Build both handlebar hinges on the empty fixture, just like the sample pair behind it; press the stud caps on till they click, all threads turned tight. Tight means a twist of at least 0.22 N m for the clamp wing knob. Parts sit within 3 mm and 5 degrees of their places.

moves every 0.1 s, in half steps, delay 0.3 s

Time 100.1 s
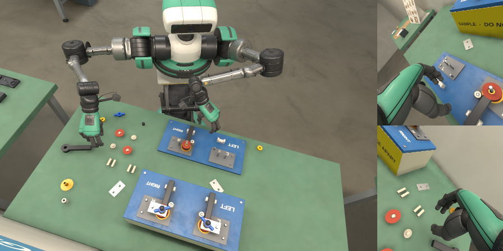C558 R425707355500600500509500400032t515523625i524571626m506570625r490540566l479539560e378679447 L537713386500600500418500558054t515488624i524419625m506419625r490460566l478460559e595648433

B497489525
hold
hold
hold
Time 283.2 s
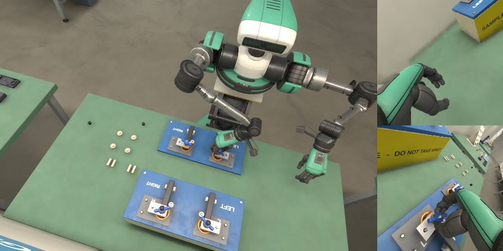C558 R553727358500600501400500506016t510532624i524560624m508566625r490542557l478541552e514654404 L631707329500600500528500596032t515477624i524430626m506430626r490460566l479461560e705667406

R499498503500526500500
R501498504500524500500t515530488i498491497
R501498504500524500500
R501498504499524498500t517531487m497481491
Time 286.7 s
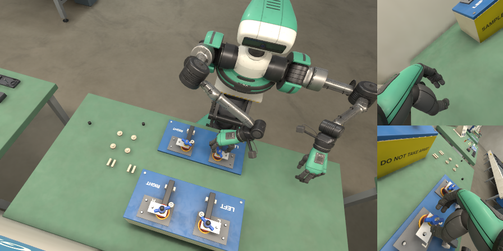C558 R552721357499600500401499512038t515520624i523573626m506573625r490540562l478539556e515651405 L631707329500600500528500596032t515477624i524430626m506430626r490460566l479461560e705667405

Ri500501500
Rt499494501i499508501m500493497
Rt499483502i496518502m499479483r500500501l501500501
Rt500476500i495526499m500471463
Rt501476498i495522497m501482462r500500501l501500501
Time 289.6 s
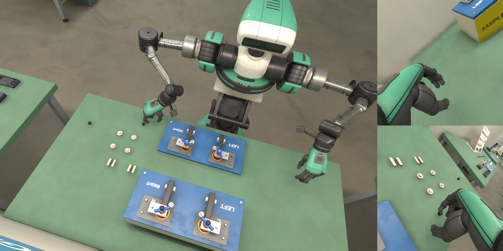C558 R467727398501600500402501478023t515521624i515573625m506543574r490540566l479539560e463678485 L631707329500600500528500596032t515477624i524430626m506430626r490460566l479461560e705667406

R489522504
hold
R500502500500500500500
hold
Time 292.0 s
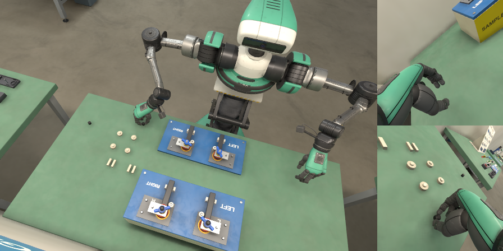C558 R458741402500600500403500475004t515534624i515561626m506543574r490540566l479539560e465682492 L631707329500600500528500596032t515477624i524430626m506430626r490460566l479461560e705667405

Rt501510497m500500497r500500497
Rm500500497r500500497l501501497
Rm500500497
Rt501508498i500493498m500500497r500500497l500500498
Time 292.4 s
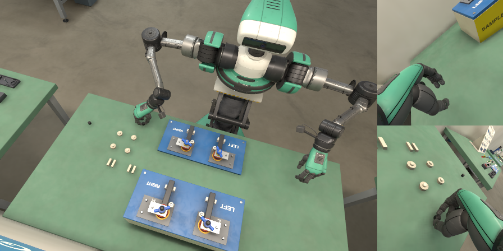C558 R458741402500600500403500475002t515535624i516560625m506544571r491540563l479539557e465682492 L631707329500600500528500596032t515477624i524430626m506430626r490460566l479461560e705667405

Rt501504499i500497499m500500497l500500498
Rt501503499i500498499m500500497r499501498
R500498500l500501499
R500486500r499502499
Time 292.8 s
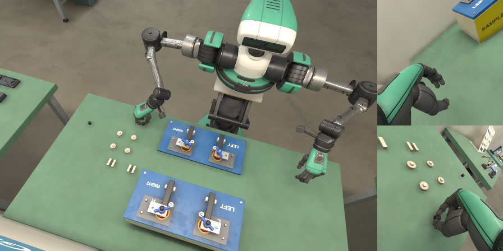C558 R458741402500600500403500475003t515534624i516560625m506544567r491540560l479540554e465682492 L631707329500600500528500596032t515477624i524430626m506430626r490460566l479461560e705667405

R502470499500498500500m500500501r500501500
R515446495500492500500
R533428486500484500500
R564428471500478500500
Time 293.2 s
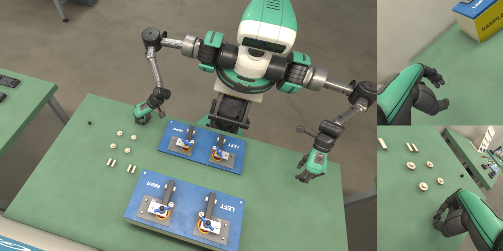C558 R458739402500600500403500475003t516534624i516561624m506544566r490542559l479541553e465682492 L631707329500600500528500596032t515477624i524430626m506430626r490460566l479461560e705667405

R593442458500476500500t500505499i501495499
R610460452502476499500m500501499
R614474450502474499500t500506499i501493499r500501499
R615480448502474499500t501507498i501492498m500501498r500501498l500501499
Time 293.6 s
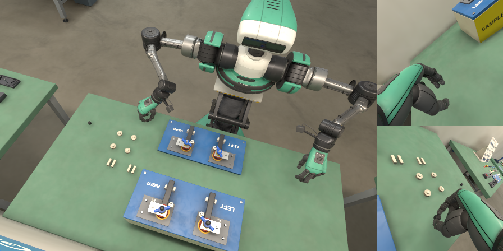C558 R470725396500600500408500462003t516534624i516561625m506544567r490542559l479541553e463678486 L631707329500600500527500596032t515477624i524430626m506430626r490460566l479461560e705667405

R615482448499474498500t501508497i501491497m500500498l500501498e508446399
R615482448499474498500t501510497i501491497m500500498r500501498
R616482450499474498500
R616482450501474497500
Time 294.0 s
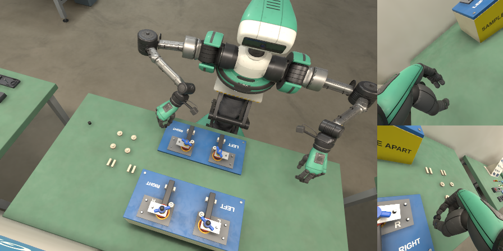C558 R494720385500600501416500445003t515535624i516560625m507545564r490543557l478542552e462668466 L631707329500600500528500596032t515477624i524430626m506430626r490460566l479461560e705667405

R615482448501474497500e546460398
R615482448499474498500e555460404
R615482448499474498500e561466410
R616484450499476498500
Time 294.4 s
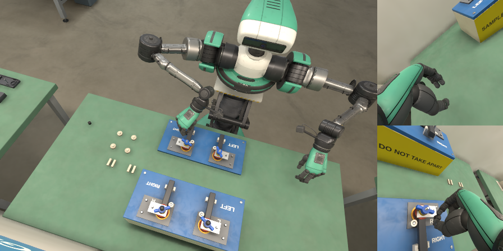C558 R518717374500600502428502431002t515535624i516560625m507545563r490543556l478542551e469658444 L631707329500600500528500596032t515477624i524430626m506430626r490460566l479461560e705667405

R612490451500476500500
R595504457497478499500
R571520468499482498500
R538524482499490498500
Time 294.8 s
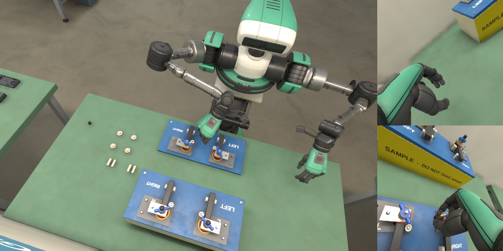C558 R542714363500600502441502419002t515535624i516560625m507545563r490543556l478542551e483653425 L631707329500600500528500596032t515477624i524430626m506430626r490460566l479461560e705667405

R512520493
Rt501508498i501493498
Rt501504499i501496499
Ri500497499m500500501r500499501l500500501
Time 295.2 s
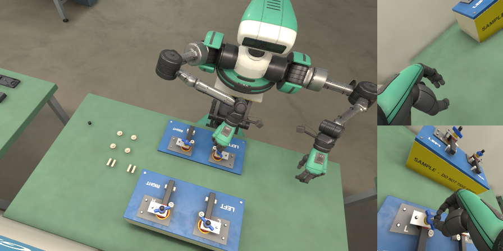C558 R553718358500600502448502414002t515535624i516560625m507545563r490543556l478542551e490654418 L631707329500600500528500596032t515477624i524430626m506430626r490460566l479461560e705667405

Rm500500502r500499502l500499502
R497500499498498501500t500504499m500500503
R497502499496498501500t500503499r500499502
R500504500495500504500
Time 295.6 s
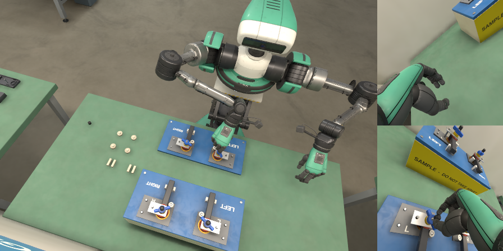C558 R552718358501600502448502414003t516535624i515561625m507545564r490542557l478541552e490654418 L631707329500600500528500596032t515477624i524430626m506430626r490460566l479461560e705667405

R500506500
R500506500
R500506500
R500506500
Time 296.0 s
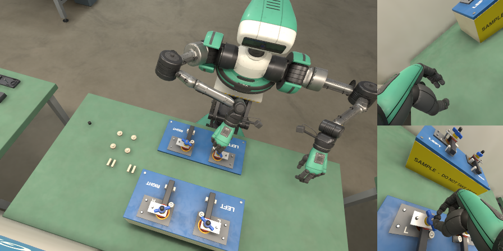C558 R552719358499600499449499414003t515534624i516561625m507545566r490541559l478541553e490654418 L631707329500600500528500596032t515477624i524430626m506430626r490460566l479461560e705667405

R500508500
R501508502t501504499i501495499l501500501
R501506502t501505499i501494499l501500500
R500504500t500503499i500496499
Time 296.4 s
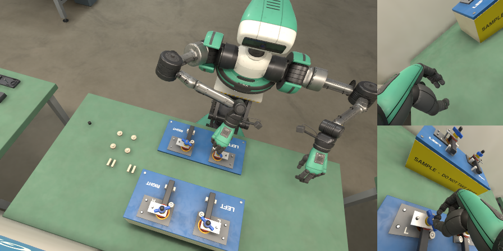C558 R552720358499600499449499414003t515535624i516561625m507545566r490541559l478541553e490655417 L631707329500600500528500596032t515477624i524430626m506430626r490460566l479461560e705667405

R500504500i500497499
R498504501t500504499
R498504501l500500501
hold
